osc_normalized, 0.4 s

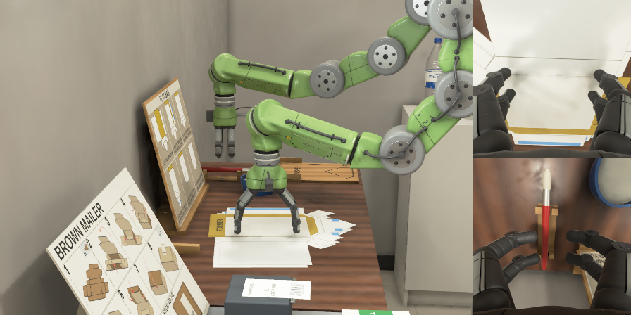R 624 -337 77, -1 0 -100, -9 100 0, 36, tips 18 -26 131, 18 26 131, -18 26 130, -18 -26 131. L 471 136 28, -1 -1 -100, 99 11 -1, 120, tips 19 68 147, 18 -68 147, -18 -68 147, -18 68 147. Base. Camera 359 1881 617, 10 -97 -24, -99 -10 0

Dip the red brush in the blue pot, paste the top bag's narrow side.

[0.078, -0.053, -0.002, 0.001, -0.003, -0.103, 0.43, 0.000, 0.000, 0.000, 0.000, 0.000, 0.000, 0.000, 0.000, 0.000, 0.000, 0.000, 0.000, -0.030, 0.010, -0.087, 0.022, -0.017, -0.094, -0.92, 0.000, 0.000, 0.000, 0.000, 0.000, 0.000, 0.000, 0.000, 0.000, 0.000, 0.000, 0.000, 0.000, 0.000, 0.000]
